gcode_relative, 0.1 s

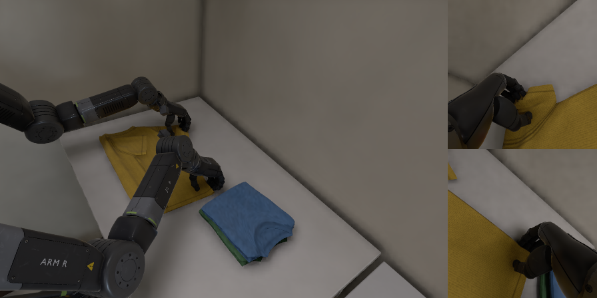R 543 -17 15, -2 0 -100, 100 0 -2, 30, tips 15 26 124, 21 71 125, 4 71 125, -12 71 122, -28 72 109. L 608 265 16, 3 -1 -100, -100 0 -3, 36, tips 15 -24 124, 21 -74 125, 4 -75 125, -13 -73 122, -27 -75 109. Base. Camera 194 -532 682, 48 60 -64, 82 -57 8

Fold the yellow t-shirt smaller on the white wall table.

T1 G91 G1 X-0.5 Y0.0 Z-0.2 A0.0 B0.0 C0.0 S20.6
T1 M100 (thumb) -0.1 3.7 -1.0
T1 M100 (index) 0.0 -2.5 -0.6
T1 M100 (middle) 0.0 -2.0 -0.8
T1 M100 (little) -0.1 -1.1 0.0
T2 G91 G1 X-0.6 Y0.0 Z0.0 A0.0 B0.0 C0.0 S32.6
T2 M100 (thumb) -0.4 1.5 0.2
